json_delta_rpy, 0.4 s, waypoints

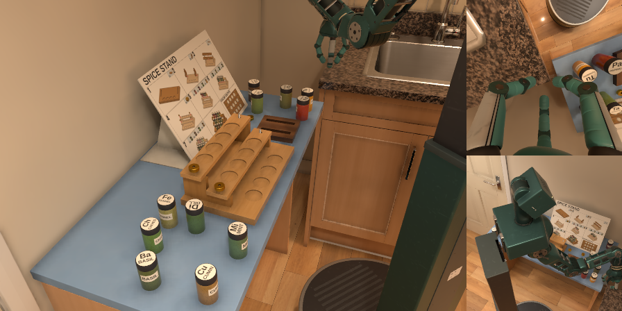R 512 -122 147, 0 0 -100, 19 98 0, 34, tips 0 -25 152, 22 13 153, -22 13 152. Base. Camera -496 797 680, 73 -38 -57, -48 -88 -3

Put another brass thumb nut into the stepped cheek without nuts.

{"arm": {"position": {"x": -25.5, "y": 153.1, "z": -16.5}, "rotation": {"roll": 0.0, "pitch": -0.2, "yaw": 22.9}, "thumb": {"thumb_x": 0.0, "thumb_y": -0.1, "thumb_z": 0.0}, "index": {"index_x": -0.1, "index_y": 0.4, "index_z": 0.0}, "middle": {"middle_x": 0.2, "middle_y": -0.3, "middle_z": 0.7}}}
